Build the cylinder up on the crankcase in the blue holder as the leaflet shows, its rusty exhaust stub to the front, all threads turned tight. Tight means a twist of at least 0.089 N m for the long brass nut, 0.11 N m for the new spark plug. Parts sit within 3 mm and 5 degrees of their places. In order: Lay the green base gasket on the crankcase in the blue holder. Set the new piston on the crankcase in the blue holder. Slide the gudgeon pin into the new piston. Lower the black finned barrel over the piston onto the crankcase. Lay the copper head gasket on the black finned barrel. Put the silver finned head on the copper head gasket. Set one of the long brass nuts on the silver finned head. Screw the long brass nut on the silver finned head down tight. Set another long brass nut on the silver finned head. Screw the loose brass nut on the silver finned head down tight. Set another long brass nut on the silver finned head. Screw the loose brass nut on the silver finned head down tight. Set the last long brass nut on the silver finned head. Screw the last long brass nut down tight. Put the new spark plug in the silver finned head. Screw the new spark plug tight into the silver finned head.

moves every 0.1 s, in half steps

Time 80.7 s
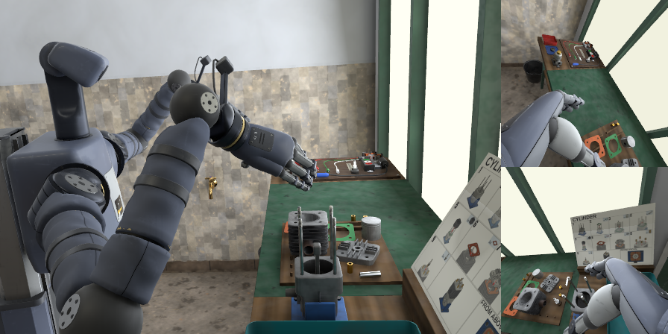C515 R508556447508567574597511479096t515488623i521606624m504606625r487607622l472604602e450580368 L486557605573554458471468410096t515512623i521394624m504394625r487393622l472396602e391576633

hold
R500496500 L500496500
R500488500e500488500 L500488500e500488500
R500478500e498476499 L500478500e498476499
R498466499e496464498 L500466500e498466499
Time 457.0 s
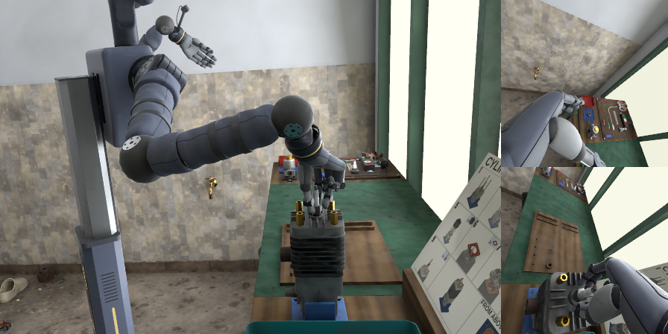C515 R527582464500600500550500586029t515525625i524569626m506568625r490540566l479540559e443553463 L458509719582554483502468405096t515512623i521394624m504394625r487393622l472396602e358527715

R497500501500396500500l500499501e581442486
R498500499500400500500
R501498498500432500500
R502498501500472500500
hold
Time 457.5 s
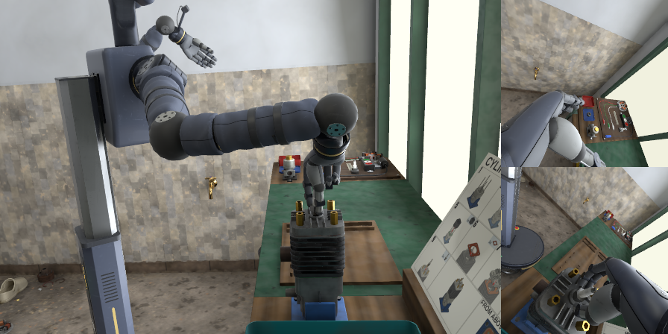C515 R527582464500600500492500600029t515525625i524569626m506568625r490540566l478539560e459542462 L458509719582555483502468405096t515512623i521394624m504394625r487393622l472396602e358527715

hold
hold
hold
hold
R500502500
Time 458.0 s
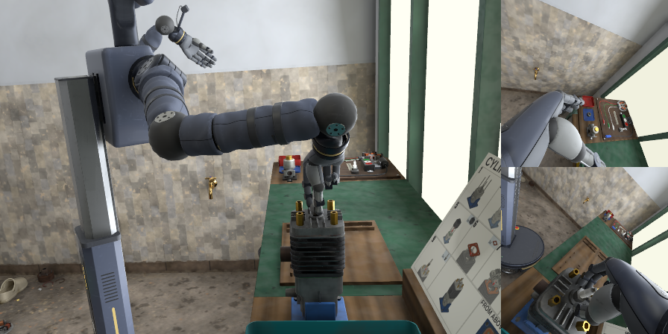C515 R527582464500600500492500600029t515525625i524569626m506568625r490540566l478539560e459542462 L458509719582554483502468405096t515512623i521394624m504394625r487393622l472396602e358527715

R500502500
hold
hold
hold
Rt500506500i500494500m501496501
hold
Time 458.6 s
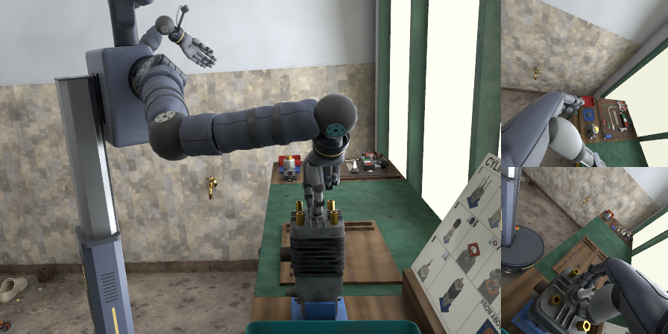C515 R527582464500600500492500600023t515528625i524566626m506566626r490540566l478539560e459542462 L458509719582554483502468405096t515512623i521394624m504394625r487393622l472396602e358527715

Rt500506500i500494500m500495500
Rt500501500i500494500m500494500
Ri500494500m500494500
Rt500503499i500498499m500499499 L500500500
Rt501510497i499496498m500498498r500500499l501500499
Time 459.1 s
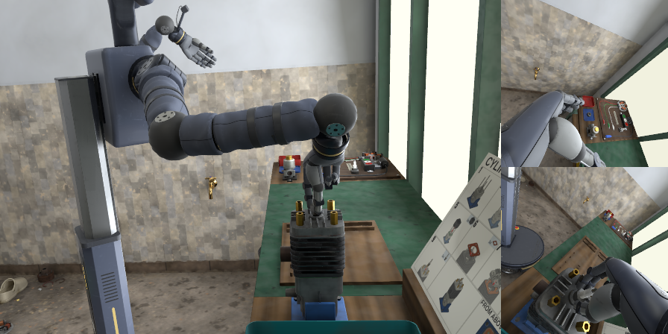C515 R527582464500600500492500600018t515529625i524561626m506562626r490540566l478539560e459542462 L458509719582554483502468405096t515512623i521394624m504394625r487393622l472396602e358527715

Rt502517495i499494497m500495497r500500497l501500497
Rt502520494i498491497m499492497
Rr500500497l501500497
R499498502500516500500i498490497r500500497l501500497e486502498
R500500500500556500500r500500497
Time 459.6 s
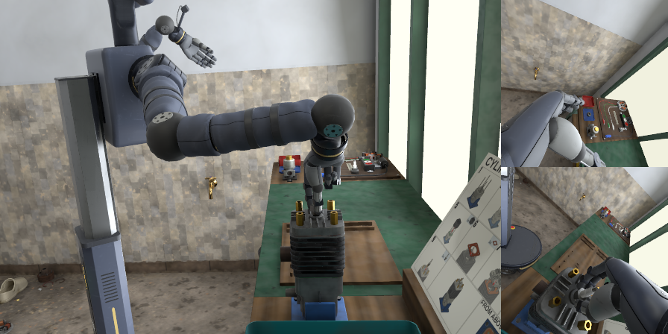C515 R527582464499600500503500600015t514531624i524561625m506561625r490540562l479539555e458542462 L458509719582554483502468405096t515512623i521394624m504394625r487393622l472396602e358527715

R500500500500590500500r500500497l500500498
R500498500498604499500r500501497l500500498
R500500500498606499500e421562519
R500500500501604498500r500501498l500501498
R502500501501604498500
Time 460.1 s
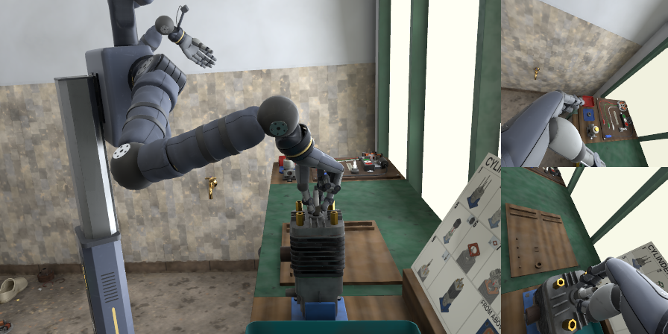C515 R527582464500600500584500555014t514532624i524561626m505561625r490541558l479540552e438557465 L458509719582554483502468405096t515512623i521394624m504394625r487393622l472396602e358527715

R502500501500604500500
R502500501500604500500t504518494r500501499l500501499
R503500499500604500500
R503500499500604500500e501522512
R501500498500606500500r499501499l500501499
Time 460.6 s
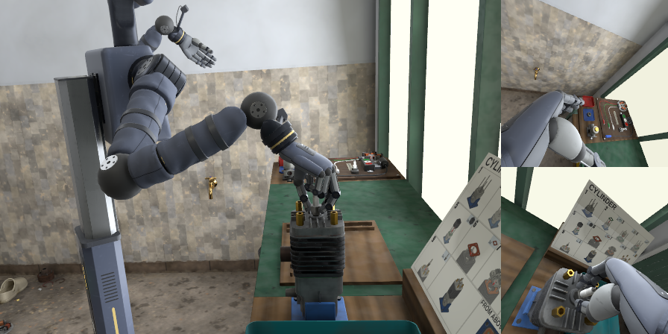C515 R527582464500600500592500462014t514532624i524561626m505560625r490542557l478541551e429563469 L457509719582554483502468405096t515512623i521394624m504394625r487393622l472396602e358527715

R501500498500606500500
R503500499500604500500e560496494
R501500498500596500500e569484489
R501500498499578502500
R501500498499562502500
